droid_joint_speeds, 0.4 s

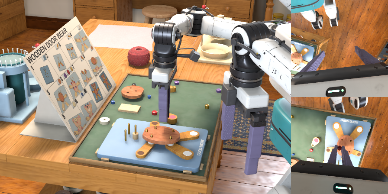R joints 89 50 -78 111 -86 101 -92, 420 -217 899, -2 0 -100, 45 89 -1, 17. L joints 114 46 -83 115 116 -104 74, 357 178 1021, 0 0 -100, 0 100 0, 128. Torso joints 277. Camera 750 1000 1601, -19 -87 -45, -98 21 1

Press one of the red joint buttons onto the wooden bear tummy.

[0.01, -0.40, -0.09, -0.47, -0.10, -0.06, -0.08, 1.00, 0.04, -0.01, -0.02, -0.01, 0.02, 0.00, -0.01, 0.00, -0.007]
